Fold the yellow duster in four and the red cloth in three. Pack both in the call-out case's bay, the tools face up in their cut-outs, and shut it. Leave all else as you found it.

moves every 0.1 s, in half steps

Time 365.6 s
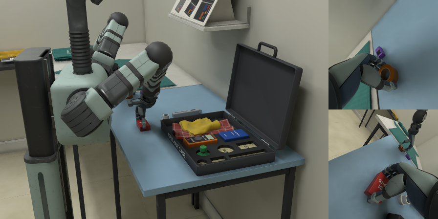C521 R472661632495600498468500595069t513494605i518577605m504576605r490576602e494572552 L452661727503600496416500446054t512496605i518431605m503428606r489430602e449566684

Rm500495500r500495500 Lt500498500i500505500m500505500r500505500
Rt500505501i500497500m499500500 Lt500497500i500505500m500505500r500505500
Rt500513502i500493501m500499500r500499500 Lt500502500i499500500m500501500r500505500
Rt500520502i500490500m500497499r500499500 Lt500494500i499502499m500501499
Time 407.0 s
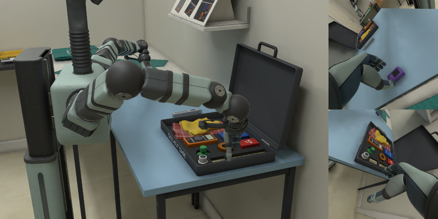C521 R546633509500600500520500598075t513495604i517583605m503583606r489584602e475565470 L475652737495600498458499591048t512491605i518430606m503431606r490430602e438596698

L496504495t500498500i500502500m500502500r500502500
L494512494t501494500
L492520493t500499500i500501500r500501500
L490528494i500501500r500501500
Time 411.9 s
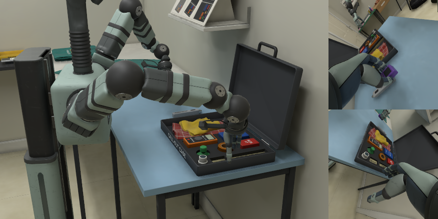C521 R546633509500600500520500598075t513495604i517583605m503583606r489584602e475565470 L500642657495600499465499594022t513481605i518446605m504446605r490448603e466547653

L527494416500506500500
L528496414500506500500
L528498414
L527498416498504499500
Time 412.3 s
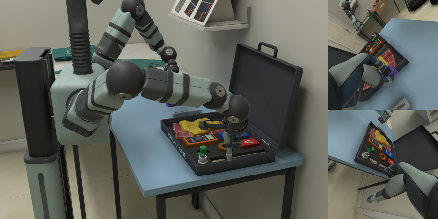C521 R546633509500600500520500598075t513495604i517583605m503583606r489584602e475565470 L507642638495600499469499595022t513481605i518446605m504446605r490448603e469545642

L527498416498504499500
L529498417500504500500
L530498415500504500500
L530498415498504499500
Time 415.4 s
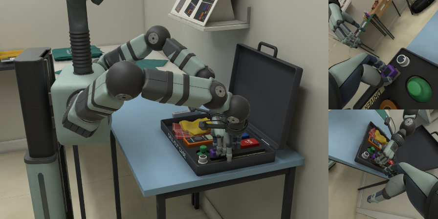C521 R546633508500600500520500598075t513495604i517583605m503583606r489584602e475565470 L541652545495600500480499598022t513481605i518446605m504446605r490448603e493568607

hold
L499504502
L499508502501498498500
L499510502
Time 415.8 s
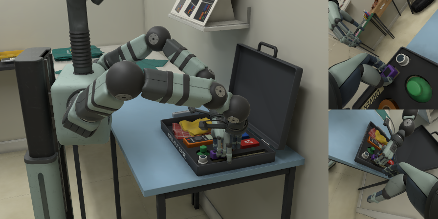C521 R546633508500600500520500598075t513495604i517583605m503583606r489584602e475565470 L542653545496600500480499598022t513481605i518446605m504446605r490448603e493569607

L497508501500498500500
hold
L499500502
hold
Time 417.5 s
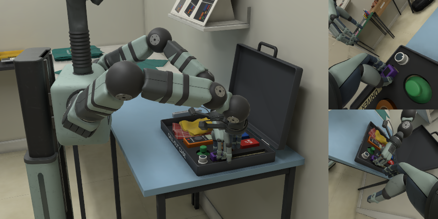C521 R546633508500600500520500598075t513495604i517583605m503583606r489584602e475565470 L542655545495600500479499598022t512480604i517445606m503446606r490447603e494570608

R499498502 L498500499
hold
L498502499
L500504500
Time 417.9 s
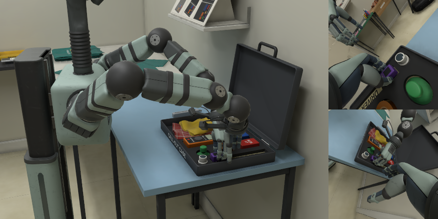C521 R546633508500600500520500598075t513495604i517583605m503583606r489584602e475565470 L542656544495600500479499598022t512480604i517445606m503446606r490447603e494571608

L499504502
hold
L496500502
hold
L499500502
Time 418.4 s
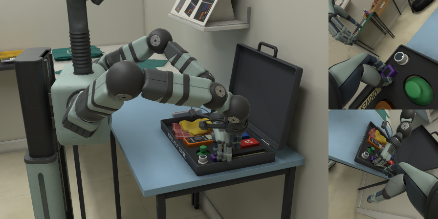C521 R546633508500600500520500598075t513495604i517583605m503583606r489584602e475565470 L542656544495600500479499598022t512480604i517445606m503446606r490447603e495571608

hold
hold
hold
hold
Lt496506500i500496500m500496500r500496500
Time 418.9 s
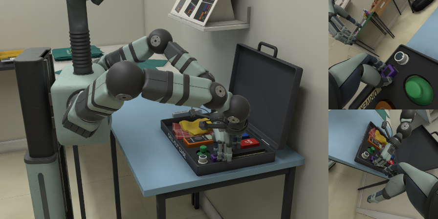C521 R546633508500600500520500598075t513495604i517583605m503583606r489584602e475565470 L542657544495600500479499598022t512480604i517445606m503446606r490447603e495571608

Lt495510499r501497499
Lt495511499i499497500m500496499r501497499
Lt498506500i500496500m500496500r500497500
Lt500498500i500498500m500495500
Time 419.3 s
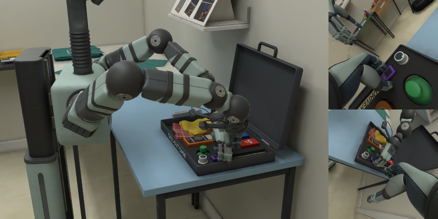C521 R546633508500600500520500598075t513495604i517583605m503583606r489584602e475565470 L542657545495600500479499598036t508490604i517441606m503443605r491443602e495571608

Lt501494500i500499500m500494502r499499501
Li500501500
L497500501m500496502
hold
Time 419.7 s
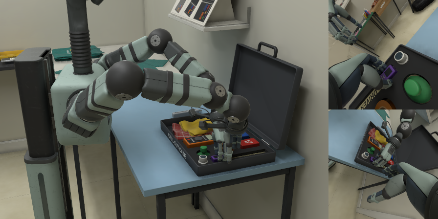C521 R546633509500600500520500598075t513495604i517583605m503583606r489584602e475565470 L542656545495600500479499598031t509485604i517441606m503441606r490442603e495571608

Lm500498501
Lm500499501
Lm500500501
Lm500500501
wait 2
Lm500498500
Lm500497499
hold
Lm499496499
Lm499496500
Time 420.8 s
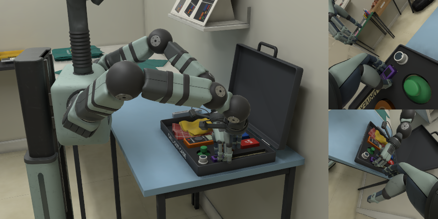C521 R546633508500600500520500598075t513495604i517583605m503583606r489584602e475565470 L542657545495600500479499598031t509485604i517441606m503441605r490442603e495571608

Lm500497501
Lm500500501
Lm501503501
hold
Lm501504501
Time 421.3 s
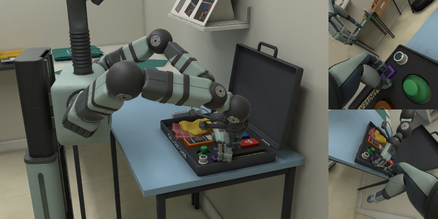C521 R546633508500600500520500598075t513495604i517583605m503583606r489584602e475565470 L542657544495600500479499598030t509485604i517441606m503443605r490442603e495571608

Lm501500501
Lm500498501
Lm499495501
hold
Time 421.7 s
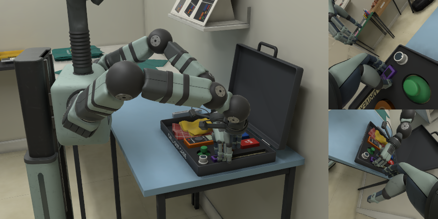C521 R546633508500600500520500598075t513495604i517583605m503583606r489584602e475565470 L542657544495600500479499598030t509485604i517441606m503443606r490442603e495571608

L496492502m498495500
L496482502
L499470502m500499499
L498462503i501499500m501501499
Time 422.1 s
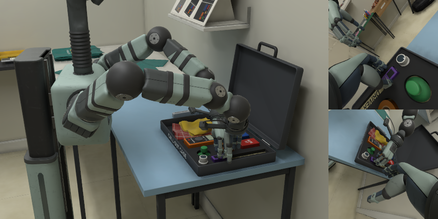C521 R546633508500600500520500598075t513495604i517583605m503583606r489584602e475565470 L542652545495600500479499598032t509485604i517441606m502439606r490442603e494569608

L498466503
L496476502
L497486501
hold
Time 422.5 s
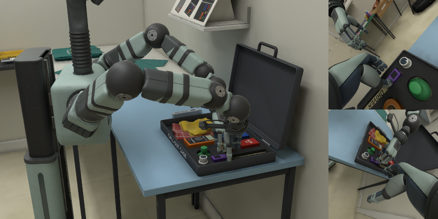C521 R546633508500600500520500598075t513495604i517583605m503583606r489584602e475565470 L542648545495600500479499598032t509485604i518440606m503440605r490442603e492566609

Lr500499499
hold
Lt504499501i500498500m500498500r500495500
L495492516t504502501i500494500m500495500r500492500
L493482535t503505500i500493499m500493500r500491500
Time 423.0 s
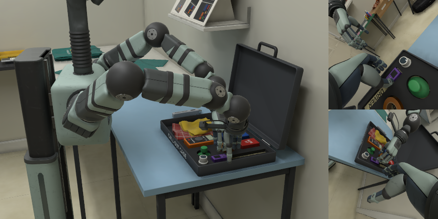C521 R546633508500600500520500598075t513495604i517583605m503583606r489584602e475565470 L541647547495600500479499598036t512485605i518437606m503437605r490436602e492566610

L491478562i500494500
L487480588i500497500
L484488600500498500500
L482494604
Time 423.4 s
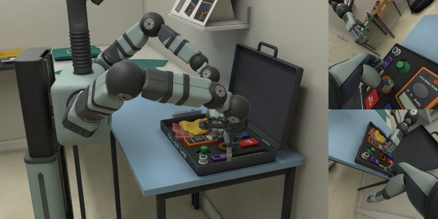C521 R546633509500600500520500598075t513495604i517583605m503583606r489584602e475565470 L539644566495600500478499598044t512489604i518432606m503433605r490432602e488558620

L483498602500496500500
L482500604500494500500
L481502605500494500500
L481500603500494500500
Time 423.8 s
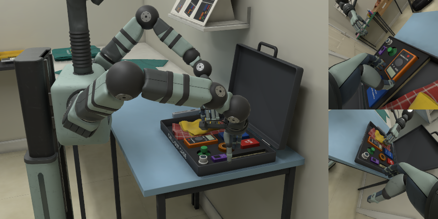C521 R546633508500600500520500598075t513495604i517583605m503583606r489584602e475565470 L535644589496600499474499597044t512489604i518432606m503433605r490432602e483553633

L481500603500494500500
L481502603499494502500
L480502604501494503500
L479502602502494501500
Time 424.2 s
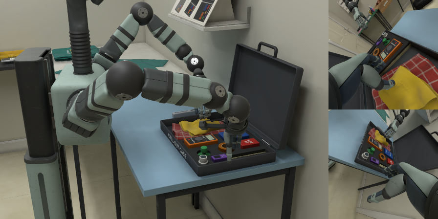C521 R546633509500600500520500598075t513495604i517583605m503583606r489584602e475565470 L531644611495600499469500595044t512489604i518432606m503433605r490432602e477552645

L481502603500494500500
L479502602500496500500
L478504603500496500500
L476504602
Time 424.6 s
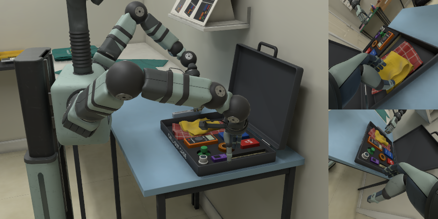C521 R546633509500600500520500598075t513495604i517583605m503583606r489584602e475565470 L527645634495600498466500594044t512489604i518432606m503433605r490432602e471552656

L475510600
L478518596
L477524589
L479528578
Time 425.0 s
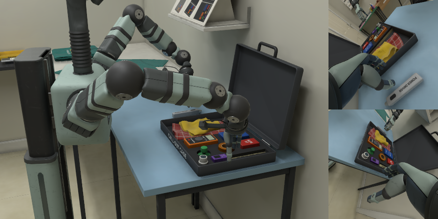C521 R546633509500600500520500598075t513495604i517583605m503583606r489584602e475565470 L522649655495600498466500594044t512489604i518432606m503433605r490432602e468556666

L483524560
L487516541
L491510523
hold
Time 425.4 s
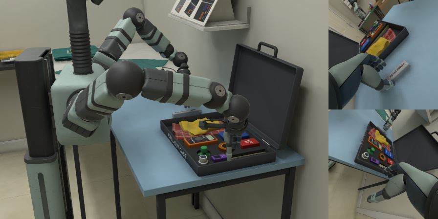C521 R546633509500600500520500598075t513495604i517583605m503583606r489584602e475565470 L520652663495600498466500594044t512489604i518432606m503433605r490432602e467560670

hold
hold
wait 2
L499498497
hold
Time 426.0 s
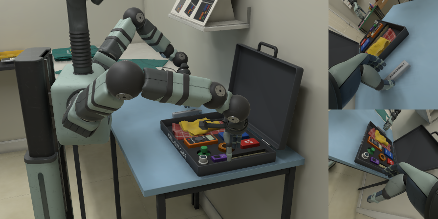C521 R546633509500600500520500598075t513495604i517583605m503583606r489584602e475565470 L520652662495600498466500594044t512489604i518432606m503433605r490432602e467560670

hold
L499506497t500499501i500501500m500501500r500501500
L499514497t500496500i500502500r500503500
L501522498t501485498i500508499m500504499
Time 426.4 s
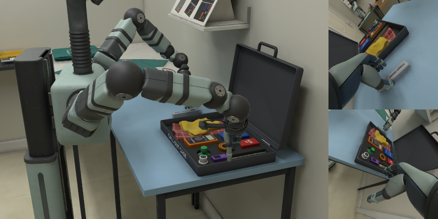C521 R546633509500600500520500598075t513495604i517583605m503583606r489584602e475565470 L520654662495600498466500594042t512488605i518433606m503433605r490433602e468561670

L501526498500502500500t500499500i500501500m501500500
L501526498t500502500i500499500m500501500
L498524499t500506501i500498500
L497518501
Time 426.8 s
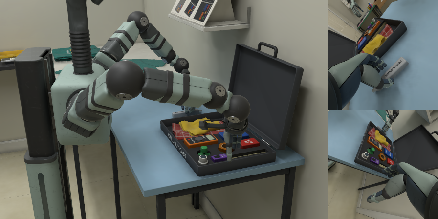C521 R546633509500600500520500598075t513495604i517583605m503583606r489584602e475565470 L521660661495600498467500594038t512485604i518435605m503435605r490435602e471564671

L497512501
L498504499
hold
hold
hold
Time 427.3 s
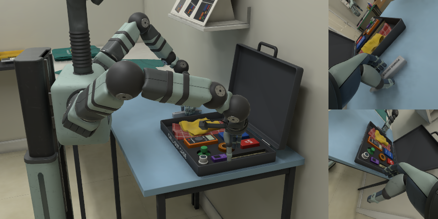C521 R546633509500600500520500598075t513495604i517583605m503583606r489584602e475565470 L521661661495600498467500594039t513487605i518435605m503435605r490435602e472565671

Lt500496500i500503500m500503500r500503500
Lt500494500i500504500m500505500r500505500
Li500504500
Lt500495500i500504500m500505500r500505500
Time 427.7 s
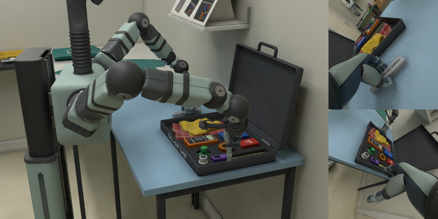C521 R546633509500600500520500598075t513495604i517583605m503583606r489584602e475565470 L521661661495600498467500594029t513481605i518439605m503440605r490439602e472565671

Lt500496500i500504500m500504500r500505500
Lt500496500i500504500m500505500r500505500
Lt500495500i500504500m500505500r500505500
Li500504500m500505500r500505500
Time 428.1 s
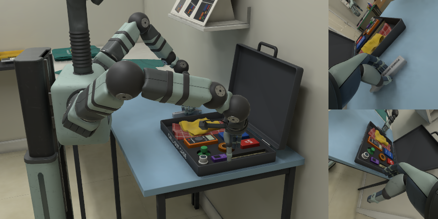C521 R546633509500600500520500598075t513495604i517583605m503583606r489584602e475565470 L521661661495600498467500594020t513477605i518444605m503445605r490445602e472565671

Lt500501500i500504500m501500500r500505500
Lt500498499i499500500m501500500r499500500
Lt500490497i500502499m500502499r500501500
Lt501483495i500506498m500504498r500502499
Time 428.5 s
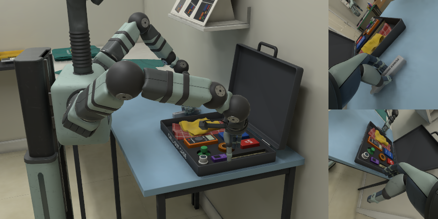C521 R546633509500600500520500598075t513495604i517583605m503583606r489584602e475565470 L521661661495600498467500594018t513476604i517445605m503445605r489447602e472565671

Lt501481494i500509497m500505498
Lt501483495
Lt500484495
hold
hold
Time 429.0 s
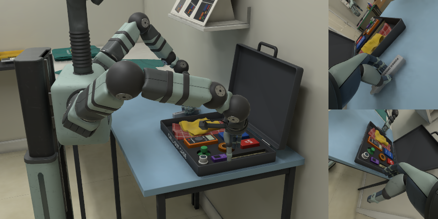C521 R546633509500600500520500598075t513495604i517583605m503583606r489584602e475565470 L521661661495600498467500594017t513475604i518445605m504446605r489447602e472565671

hold
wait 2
L498480499
L500460496e482480499
L504440489e476470493
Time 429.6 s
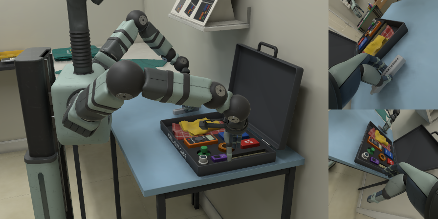C521 R546633509500600500520500598075t513495604i517583605m503583606r489584602e475565470 L521656661495600498467500594017t513475604i518445605m504446605r489447602e470562671

L509430477e477468484
L517438456
L523452439
L526468429
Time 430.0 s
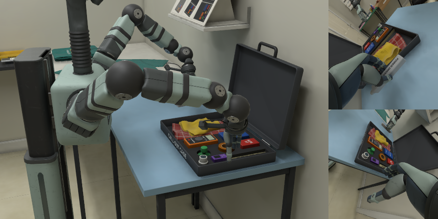C521 R546633509500600500520500598075t513495604i517583605m503583606r489584602e475565470 L526644650495600499467500594017t513475604i518445605m504446605r489447602e467556666

L526480425
L528490421
L529496424500502500500
L530498422t499484495r501503499
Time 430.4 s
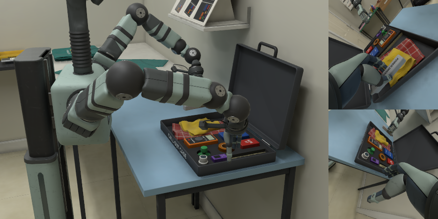C521 R546633509500600500520500598075t513495604i517583605m503583606r489584602e475565470 L532642633495600499468499595017t513475604i518445605m504446605r489447602e472554658

L530498422501502498500
L528498421501504498500
L527498423500506500500
L529496424500506500500
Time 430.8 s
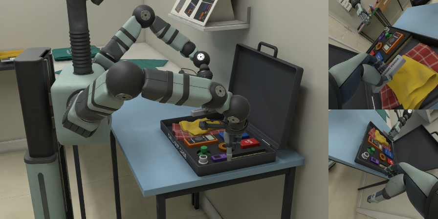C521 R546633509500600500520500598075t513495604i517583605m503583606r489584602e475565470 L539642616494600500471498596017t513475604i518445605m504446605r490447602e479555650

L529496424500506500500
L529498424500504500500
L528500426500504500500
L528498426500506500500
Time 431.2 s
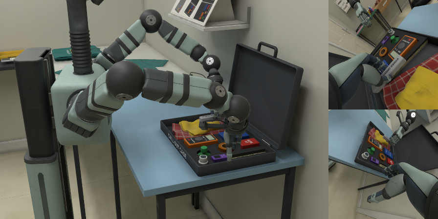C521 R546633508500600500520500598075t513495604i517583605m503583606r489584602e475565470 L546642599494600501475498597017t513475604i518445605m504446605r490447602e486558641

L531498425500506500500
L531498425501504498500
L531498425501504498500
L531498425500504500500
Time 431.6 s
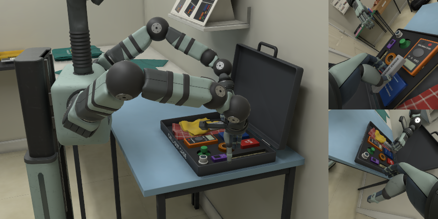C521 R546633508500600500520500598075t513495604i517583605m503583606r489584602e475565470 L554642582494600502478497598017t513475604i518445605m504446605r490447602e492564631

L531498425500504500500
L531498425
L531500428500502500500
L532504431
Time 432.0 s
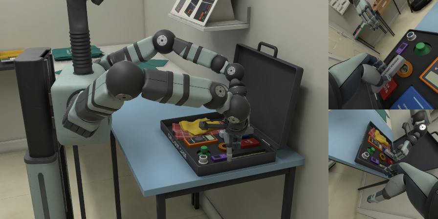C521 R546633508500600500520500598075t513495604i517583605m503583606r489584602e475565470 L561642565493600502481496598017t513475604i518445605m504446605r490447602e499575621

L532512431
L526524445
L518532462
L508532484
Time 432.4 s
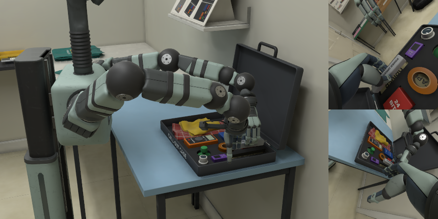C521 R546633508500600500520500598075t513495604i517583605m503583606r489584602e475565470 L567648553493600502481497598017t513475604i518445605m504446605r490447602e503590611

L499528497
L496514502
hold
hold
Lt498485495r500503499
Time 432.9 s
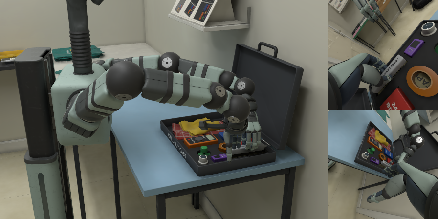C521 R546633508500600500520500598075t513495604i517583605m503583606r489584602e475565470 L567652553493600502481497598017t513475604i518445605m504446605r490447602e503593610

hold
hold
L495498504
L494498506
